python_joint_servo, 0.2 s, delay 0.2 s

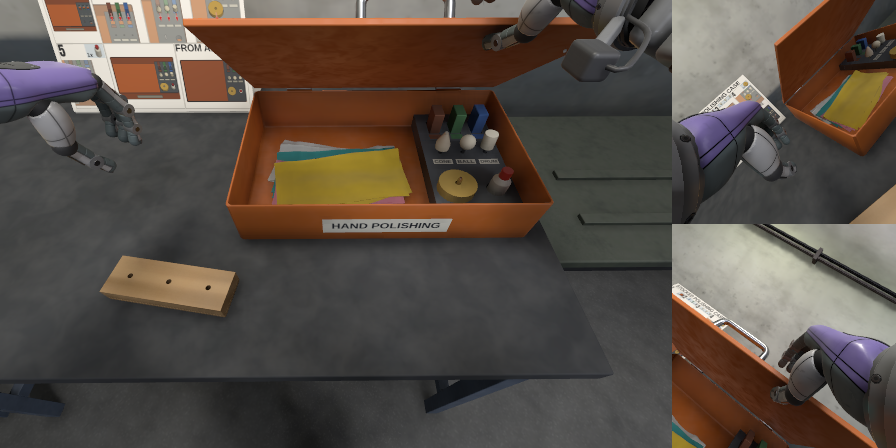R joints 106 70 -67 131 27 -48 66, 567 -172 294, 66 19 -73, 70 21 68, 34, tips 15 22 125, 21 70 126, 4 71 126, -12 71 122. L joints 105 87 -70 129 72 -52 29, 475 271 182, 16 -6 -99, -93 33 -17, 29, tips 15 -25 124, 21 -68 125, 4 -69 125, -12 -69 121. Torso joints 390. Base. Head 0 54. Camera 172 0 439, 59 0 -81, 0 -100 0
right.servo_j([1.844, 1.220, -1.174, 2.281, 0.465, -0.838, 1.148])
right.gripper.move(0.034)
right.move_thumb(0.015, 0.022, 0.125)
right.move_index(0.021, 0.070, 0.126)
right.move_middle(0.004, 0.071, 0.126)
right.move_ring(-0.012, 0.071, 0.122)
left.servo_j([1.830, 1.511, -1.220, 2.250, 1.256, -0.911, 0.509])
left.gripper.move(0.029)
left.move_thumb(0.015, -0.025, 0.124)
left.move_index(0.021, -0.068, 0.125)
left.move_middle(0.004, -0.069, 0.125)
left.move_ring(-0.012, -0.069, 0.121)
torso.move(0.390)
base.move(0.000, 0.000, 0.000)
head.move(0.000, 0.943)

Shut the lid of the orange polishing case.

right.servo_j([1.708, 1.356, -1.176, 2.340, 0.342, -0.620, 1.213])
right.gripper.move(0.030)
right.move_thumb(0.014, 0.025, 0.124)
right.move_index(0.021, 0.071, 0.126)
right.move_ring(-0.012, 0.071, 0.121)
left.servo_j([1.830, 1.511, -1.220, 2.250, 1.255, -0.913, 0.510])
left.move_thumb(0.015, -0.024, 0.125)
head.move(-0.001, 0.942)
